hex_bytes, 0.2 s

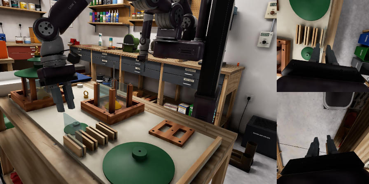R 50 263 1356, 0 100 0, -26 0 -97, 28. L -206 222 498, 25 95 -17, -66 4 -75, 22. Base. Camera 1175, 2 31 95, 100 -7 0

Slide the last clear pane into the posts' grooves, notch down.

800800800800800800B2F7FF8008AF800800800C41800800800
